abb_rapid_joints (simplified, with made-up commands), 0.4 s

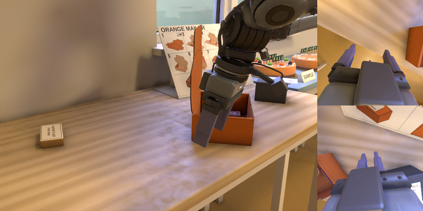R joints 0 17 -63 105 50 -75 13, 334 -46 870, 37 1 -93, 2 -100 0, 24. L joints -49 26 42 110 -61 -33 48, 175 520 889, 28 1 -96, 3 -100 0, 84. Torso joints 658. Base. Camera -45 1088 1133, 49 -82 -30, -86 -51 0
T_ROB_R: MoveAbsJ [-0.2,16.9,-62.7,105.1,49.8,-74.7,13.3], v10, fine, tool0;
T_ROB_R: g_MoveTo 24.1;
T_ROB_L: MoveAbsJ [-49.3,25.7,41.6,109.8,-61.3,-33.3,48.1], v10, fine, tool0;
T_ROB_L: g_MoveTo 84.2;
Set_torso [658.2];
Set_base [0.0,0.0,0.0];

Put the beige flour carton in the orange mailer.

T_ROB_L: MoveAbsJ [-36.3,40.0,35.6,89.8,-63.6,-26.7,40.3], v300, fine, tool0;
